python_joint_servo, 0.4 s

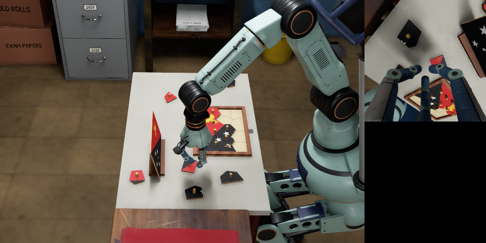R joints -22 12 105 -5 54 92, 426 161 67, -6 -1 -100, 38 -92 -2, 19, tips 0 -17 147, 15 8 146, -15 9 146. Torso joints 22. Base. Camera 486 1253 1178, -1 -75 -66, -100 0 1
arm.servo_j([-0.379, 0.216, 1.826, -0.094, 0.935, 1.609])
arm.gripper.move(0.019)
arm.move_thumb(0.000, -0.017, 0.147)
arm.move_index(0.015, 0.008, 0.146)
arm.move_middle(-0.015, 0.009, 0.146)
torso.move(0.022)
base.move(0.000, 0.000, 0.000)

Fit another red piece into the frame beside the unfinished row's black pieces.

arm.servo_j([-0.464, 0.382, 1.553, -0.089, 1.053, 1.556])
arm.gripper.move(0.018)
arm.move_thumb(0.000, -0.018, 0.147)
arm.move_index(0.015, 0.009, 0.147)
arm.move_middle(-0.015, 0.008, 0.147)
